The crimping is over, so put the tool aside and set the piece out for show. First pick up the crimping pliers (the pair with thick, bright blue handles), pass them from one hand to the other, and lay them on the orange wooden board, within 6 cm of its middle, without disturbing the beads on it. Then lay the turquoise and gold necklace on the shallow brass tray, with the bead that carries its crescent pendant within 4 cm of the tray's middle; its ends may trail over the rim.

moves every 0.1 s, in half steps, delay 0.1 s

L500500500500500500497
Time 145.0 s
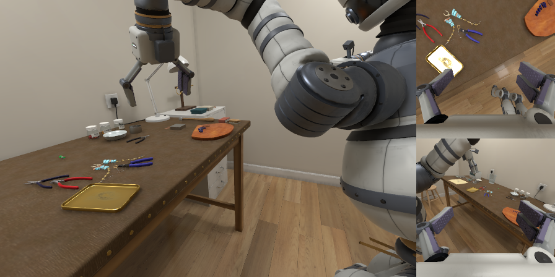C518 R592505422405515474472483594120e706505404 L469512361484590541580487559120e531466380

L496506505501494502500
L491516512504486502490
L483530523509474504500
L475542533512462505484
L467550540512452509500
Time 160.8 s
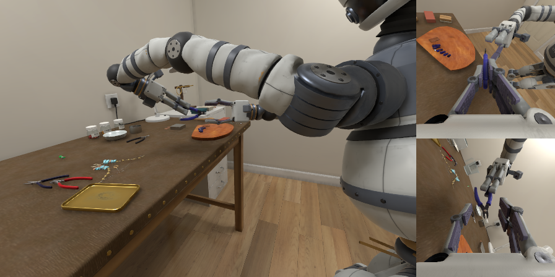C518 R496534424400493494505406533055e621538427 L474528420578554532552474418009e487489366

R467498498
R481500499
hold
R498500501
R500500500500500500460
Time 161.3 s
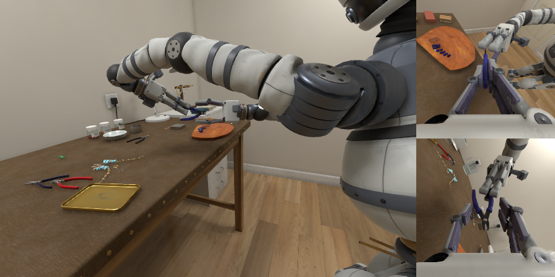C518 R489533424400493494504406533055e614540423 L474528420578554532552474418009e487489366

R500500500500500500460
R500500500500500500460
hold
R500500500500500500460
R500498500500500500469
L500500500
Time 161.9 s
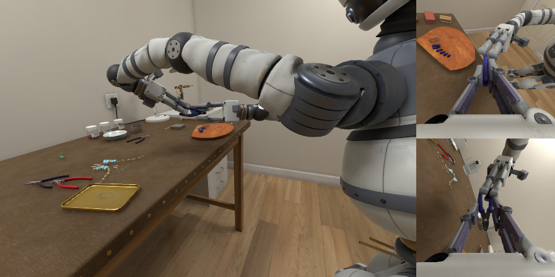C518 R489533424400493494504406533028e613540423 L474528420578553533552474418009e487489366

hold
hold
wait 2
L500500500501500502527
hold
hold
